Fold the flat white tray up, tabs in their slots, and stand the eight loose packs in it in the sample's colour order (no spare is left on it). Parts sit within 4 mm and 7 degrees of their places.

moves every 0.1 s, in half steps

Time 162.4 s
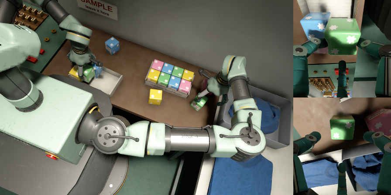C564 R594694352500600499593500537092t500446647i547527646m453527647e582628283 L446694384483598508507510401060t500539647i532481647m468482647e401614417

L498530501
L497528499
L496530498
R498500497 L493530497
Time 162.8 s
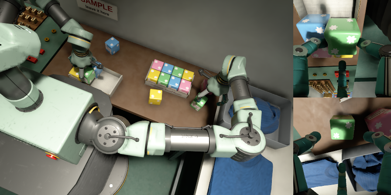C564 R594694352500600499593500537092t500446647i547527646m453527647e582628283 L446699384483598509507510401060t500539647i532481647m468482647e402618417

R498512497502500499500 L492532498
R498530497t500504500i496498500m503498500 L492530498
R499554498t500502500e502512511 L493526500
R499572498t500503500e502514515 L494520499t500499500
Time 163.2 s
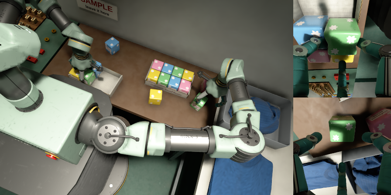C564 R594699352500600500593500537087t500448647i544525646m456526647e582629283 L445703384483598509507510401060t500539647i532481647m468482647e402621418

R499574498t500502500i497498500m503498500e503516520 L494512499t500501500i501500500m499499500
R497564499t500503500e501514513 L494504499t500503500i503499500m496497500
R496542498t500507500i494496500m506497500e501510513 L493500500t500504500i505498500m495496500
R496522498503500501500t500504500i498499500m502499500 L493496500t500503500i505498500
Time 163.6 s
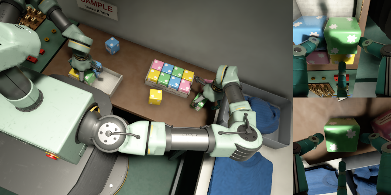C564 R595709352500600500593500537077t500453647i540523646m460523647e583631284 L445705384483598509507510401068t500543647i536479647m464479647e402622418

Ri497498500m503498500 L492486498t500502500
Rt500503500i497499500m503498500 L490478495i503499500
R497496499500500500500t500505500i496498500m504497500 L480474487m499500500
R497496499t500505500i496498500m504498500 L468478480i502499500
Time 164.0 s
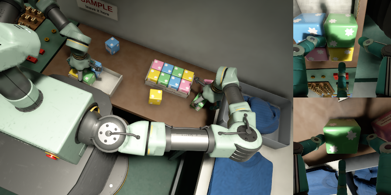C564 R595710352500600501593500537069t500457647i537521646m463521647e583631284 L443702384483598509507510401071t500544647i539478647m463478647e401621418

Rt500501500i499500500m501500500 L467490478i500500499
R497494499t500502500i497498500m503498500 L472504482i499500500
R497480499 L481514488
R497460499 L489518493
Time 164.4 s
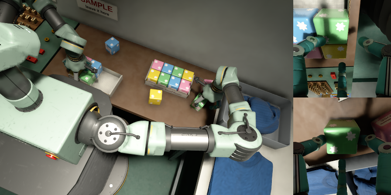C564 R595709352500600500593500537065t500459647i535521646m466520647e583631284 L440703381483598509507510401071t500544647i538478647m463478647e399621418

R497424499t500503499i497498499m503499499 L492514491
R494396499 L494508490
R486384500 L493504488
R470392505t500502500i498498500m501499500 L493500488i500501500
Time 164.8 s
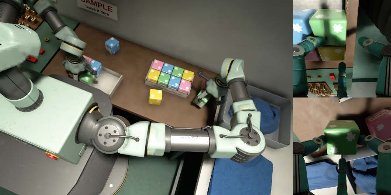C564 R594695352500600501593500537061t500461646i533520646m468519646e582628282 L439704380483598509507510401071t500544647i538477647m463478647e399622418

R436420514500498500500 L493496493
R404446527500496500500 L495492496
R372470537500492500500t500502500i498498500 L497478499
R354484541498492501500m501500500e498472558 L497466499
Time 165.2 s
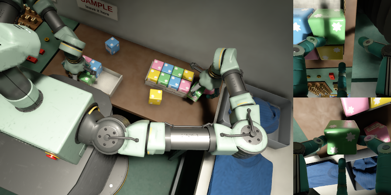C564 R581687356500600501592499539060t500461646i533520646m468518646e582625284 L439703380483598509507510401071t500544647i538478647m463478647e399622418

R341492544498492501500 L498452501i500502500
R336496543498492501500 L500446504t500504500i504499500m496498500
R336496543500492500500 L510442520500502500500t500510500i509495500m490494500
R336498543500492500500i499499500m499500500 L521442541500506500500i509494500m491495500
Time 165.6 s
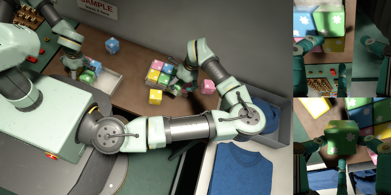C564 R558687363501600500590499543059t500462647i533520646m469518646e581621295 L439695381483598509506510401084t500550647i543476647m457475647e398616417

R337498545501490502500 L539454575500510500500t500506500i506496500
R337498545501492502500 L555470604500514500500
R336498547501492502500 L568484629500518500500
R335498546501492502500t500501500 L577492643500520500500e520496497
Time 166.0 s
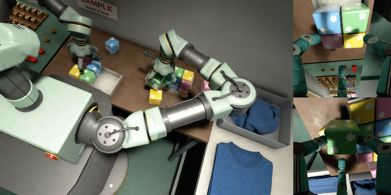C564 R534687370501600500588499547060t500462647i533520647m468518646e578618313 L448691396483598509500509400092t500554647i547473647m453473647e396611416

R335498546501492502500i499499500 L578496649500520500500
R337496545501490502500 L579498651502520499500
R337496545500492500500 L579498651502522499500
R336496543500490500500 L578498649502522499500
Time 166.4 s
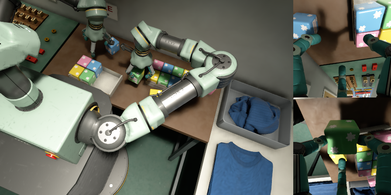C564 R511687377501600500586499551060t500461647i533520647m468518646e568616334 L460691418484598511489509401092t500554647i547473647m453473647e401611416

R335498546500492500500e392492640 L575500644502522499500
R337498545501492502500 L570502631502520499500
R341498544501492502500 L554510603502516499500
R353500540501492502500 L536516569
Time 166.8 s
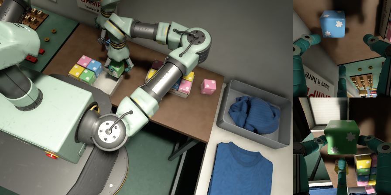C564 R490687383501600500584499554060t500461647i533520647m468518646e552615355 L469691436485598512481509402092t500554647i547473647m453473647e411613415

R380504530 L519514538
R413508519 L508508516
R448506511
R474504504501498502500
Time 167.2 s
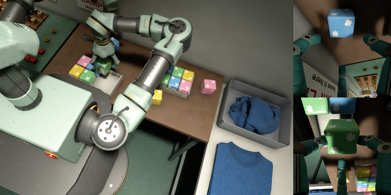C564 R474688388500600500583500556060t500461647i533520647m468518646e539616365 L471694441486598512479509403092t500554647i547473647m453473647e415616414

hold
hold
hold
hold
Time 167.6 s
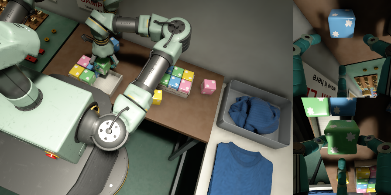C564 R473688388500600501583500556060t500461647i533520647m468518646e538616365 L472694441486598512479509403092t500554647i547473647m453473647e415616414

hold
hold
R501498497
R502498496 L500496496
hold
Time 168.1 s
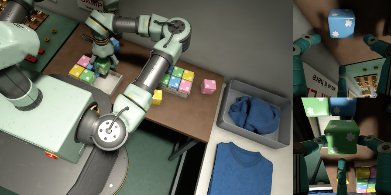C564 R473688388500600501583500556060t500461647i533520647m468518646e538616365 L472694441486598513479509403092t500554647i547473647m453473647e415616414

hold
hold
hold
hold
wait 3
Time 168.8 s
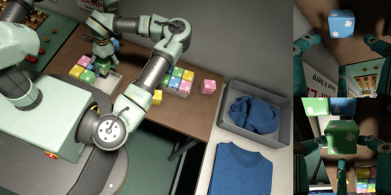C564 R474688388500600501583500556060t500461647i533520647m468518646e539616365 L472694440486598513479509403092t500554647i547473647m453473647e415616414

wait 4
R498504497500502500500
R496510498
R495524496
R496534498500502500500
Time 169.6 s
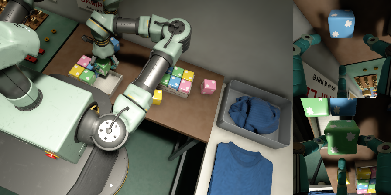C564 R473690388500600500583500556060t500461647i533520647m468518646e538617366 L472694440486598513479509403092t500554647i547473647m453473647e415616414

R498546497
R499552498
R500556500
R498558501
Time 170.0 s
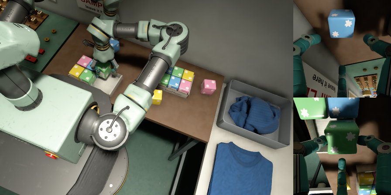C564 R473697388500600500583500555060t500461647i533520647m468518646e538622367 L472694441486598513479509403092t500554647i547473647m453473647e415616414

R498554504
R499552503 L498500497
R499544503 L498512497
R498536501 L497528499t500496500i496502500m503502500
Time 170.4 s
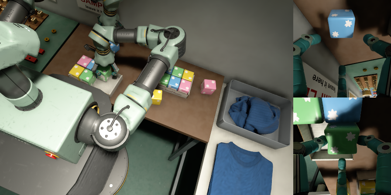C564 R473705388500600500583500555060t500461647i533520647m468518646e538628368 L472694440486598513479509403092t500554647i547473647m453473647e415616414

R497524499 L497552499t500498500i497501500
R496516500t500501500 L497568499t500497500
Rt500498500i502500500m497502501 L499572498t500498500i497502500m503501500
R499502498t500493500i506502500m493504501 L499562498
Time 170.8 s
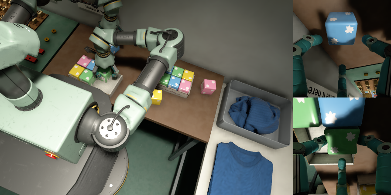C564 R473709389500600500583500555061t500461647i534520647m468519646e537630368 L472703441486598512479509403085t500551647i544474647m456475647e415622415

Rt500491500i508504500m490506501 L499540498t500494500i494504500m506503500
Rt500492500i507504500 L498520497502500499500t500496500i498501500m502502500
Li497502500m503502500
R501498497t500498500i502501500 Lt500497500i497501500m503502500
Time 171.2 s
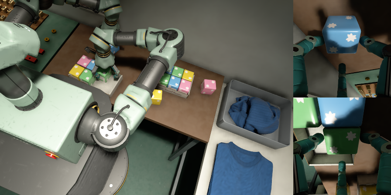C564 R473709389500600500583500555081t500451647i542524647m458524647e537630368 L472708441486598513479510403076t500546647i540477647m460477647e416625416

Lt500495500i496502500m504502500
L499498498t500495500i496502500m505502500
Lt500495500i496503500m505502500
Lt500497499i497502499m503502499
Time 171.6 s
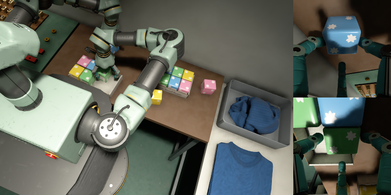C564 R473709389500600500583500555081t500451647i542524647m458524647e537630368 L472708441486598513479510403066t500541647i536479647m465479647e416625416

Lt500497499i496502499m503502499
hold
Lt500498500i497502500
R499494498 Lm501501500
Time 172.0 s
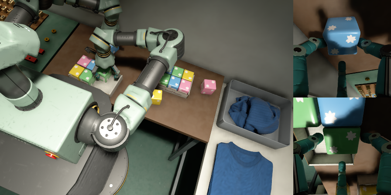C564 R473709389500600500583500555082t500451647i542524647m458524647e537630368 L472708441486598513479510403062t500540646i534480646m467481646e416625416

R499480498 Lt500498500
R501462497 Lt500498500m501501500
R502432496 Lm501501500
R508412495t500496500i504502500m496502500 L499494498t500498500
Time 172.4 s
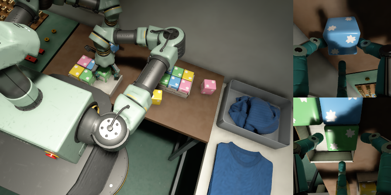C564 R473705389500600500583500555082t500451647i542524647m458524647e538628368 L472708441486598513479510403060t500539647i533480647m468482646e416625416

R529410494500506500500t500495500i505503500m495503500 L500480496
R555424490499514498500 L500460496
R592448485500526500500 L500424496
R627470480500534500500t500499500 L500394496
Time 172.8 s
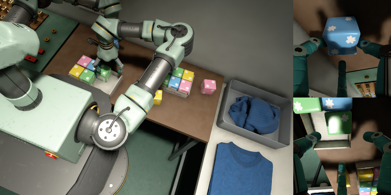C564 R479694388500600500586500551091t500446647i546527647m453527647e543619363 L472704441486598513479510403059t500538647i533480647m469482646e415623415

R651486477500540500500 L499384487m499499501
R664494476500544500500 L494394468500498500500t500499500
R666496475499544498500 L487422437500494500500
R667496477499544498500 L478450408500488500500e475464497
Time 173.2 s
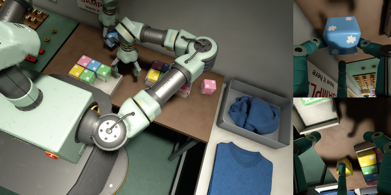C564 R502692385500600501595500532092t500446647i547527647m453527647e560619347 L471689438486598513479510403060t500538647i533480647m468481647e413612414

R667496477499544498500 L470472375498482501500e471476499
R667496477500544500500 L466486354500480500500e475486501
R668496476500544500500 L463494342500478500500
R667496474500544500500 L462496336500478500500
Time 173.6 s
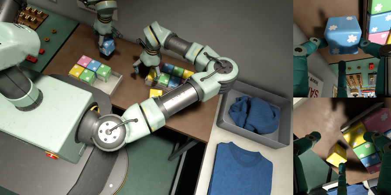C564 R527692382499600500600501510092t500446647i547527647m453527647e572620329 L467686418485598512488510401060t500538647i533480647m467481647e408608414

R668496476501544497500 L462498333498478501500
R667498477501544497500 L461498334498478501500
R667498477501544497500 L463498337498478501500i499501500
R667496477499544498500 L464500348500480500500
